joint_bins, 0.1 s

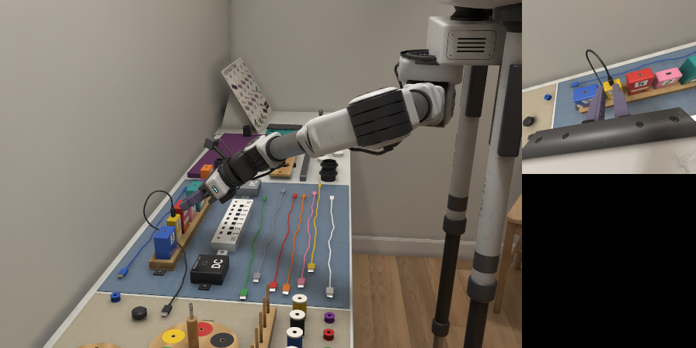R joints -75 99 112 127 -22 -45 -87, 778 94 884, 81 -2 -58, -4 -100 -1, 15. Torso joints 633. Base. Camera 422 1215 1381, 15 -93 -34, -99 -15 -2

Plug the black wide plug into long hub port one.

127 144 127 128 107 136 145 34 127 128 128 128
